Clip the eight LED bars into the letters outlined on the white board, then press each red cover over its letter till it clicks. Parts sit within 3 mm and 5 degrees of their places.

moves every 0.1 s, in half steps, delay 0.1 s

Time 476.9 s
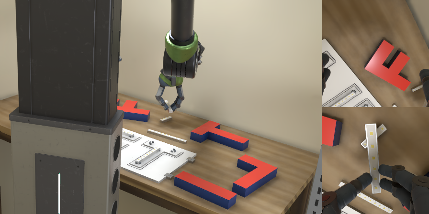C523 R522684689504600504597496522008t500487644i512513646m488512646e524613606 L452653721507599516594488533127t500575645i512426647m488426647e416614622

B489494500
B477488500
B465482500
R505494487 B455477500
B449474500
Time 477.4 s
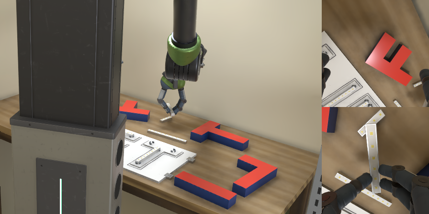C523 R524684681504600503597496522008t500487644i512513646m488512646e527613596 L454654713507599515594488533127t500575645i512426647m488426647e419614611

Rt500515494 B446472499
B447472499
B450474500
B457477500
B465481500
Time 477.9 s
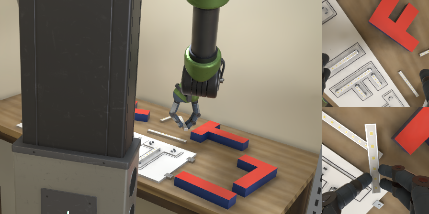C523 R535683648503600504598496522008t500487645i512513646m488512646e538613566 L465653680507599516594488533127t500575645i512426647m488426647e429614582

B476487500
B487494500
hold
hold
hold
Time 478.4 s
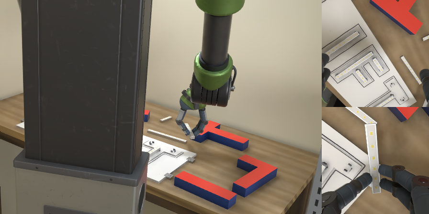C523 R540683636503600504598496521008t500487645i512513646m488512646e542612554 L470653667507598516594488533127t500575645i512426647m488426647e433613570

hold
hold
R501496492502498501500
R494498494502490501500
R484504497500478500500 L500500500
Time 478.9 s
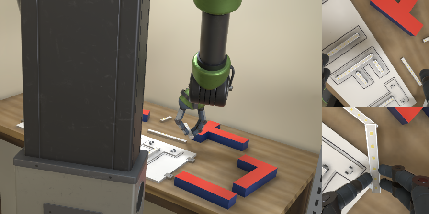C523 R539684636504600504598496522008t500487645i512513646m488512646e541613553 L469653668507599516594488533127t500575645i512426647m488426647e433614569

R472506496500464500500
R462508493503450499500
R457508489503442499500
R456508487502438501500
R454510486502438501500
